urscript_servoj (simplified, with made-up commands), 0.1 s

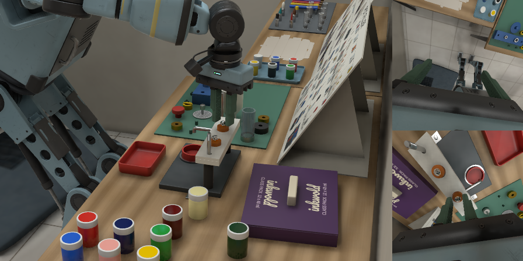R joints 138 53 -121 74 -74 79 128, 580 -441 116, 0 0 -100, -93 36 0, 23. L joints 152 54 -81 119 127 -110 74, 353 238 356, 0 0 -100, 0 -100 0, 110. Torso joints 386. Camera 849 -1649 703, -23 86 -45, 96 26 1
right: servoj([2.4031, 0.9216, -2.1046, 1.2953, -1.2993, 1.3804, 2.2327])
right: rq_move(203)
left: servoj([2.6473, 0.9367, -1.4091, 2.0763, 2.2089, -1.9191, 1.2854])
left: rq_move(0)
set_torso([0.386])

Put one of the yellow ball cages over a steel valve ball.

right: servoj([2.4639, 0.9314, -2.0852, 1.3478, -1.2973, 1.4437, 2.2426])
left: servoj([2.6475, 0.9379, -1.4088, 2.0773, 2.2093, -1.9191, 1.2854])
